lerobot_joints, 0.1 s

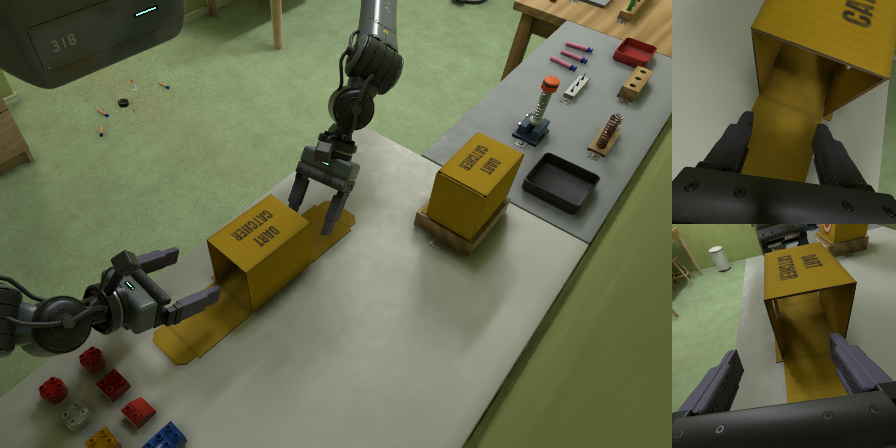R joints 79 64 -123 116 -5 26 -132, 357 -109 72, -1 91 -40, 100 1 0, 94. L joints 43 60 -66 121 -50 -9 -124, 388 121 45, 14 -61 -78, -98 -21 -1, 64. Torso joints 546. Base. Camera 821 -314 742, -43 50 -76, 73 68 4
{"right_j1.pos": 79.3, "right_j2.pos": 64.1, "right_j3.pos": -123.2, "right_j4.pos": 116.4, "right_j5.pos": -5.3, "right_j6.pos": 26.4, "right_j7.pos": -132.2, "right_grip.pos": 100, "left_j1.pos": 43.5, "left_j2.pos": 59.8, "left_j3.pos": -65.9, "left_j4.pos": 121.3, "left_j5.pos": -50.2, "left_j6.pos": -9.2, "left_j7.pos": -124.0, "left_grip.pos": 69, "t1.pos": 546.2, "forward.pos": 0.0, "left.pos": 0.0, "turn_left.pos": 0.0}

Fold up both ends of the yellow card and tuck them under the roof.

{"right_j1.pos": 85.6, "right_j2.pos": 64.6, "right_j3.pos": -121.1, "right_j4.pos": 118.0, "right_j5.pos": -21.0, "right_j6.pos": 18.4, "right_j7.pos": -131.4, "right_grip.pos": 100, "left_j1.pos": 46.7, "left_j2.pos": 60.9, "left_j3.pos": -66.1, "left_j4.pos": 119.8, "left_j5.pos": -56.5, "left_j6.pos": -5.7, "left_j7.pos": -126.7, "left_grip.pos": 100, "t1.pos": 547.9, "forward.pos": 0.0, "left.pos": -0.1, "turn_left.pos": 0.0}
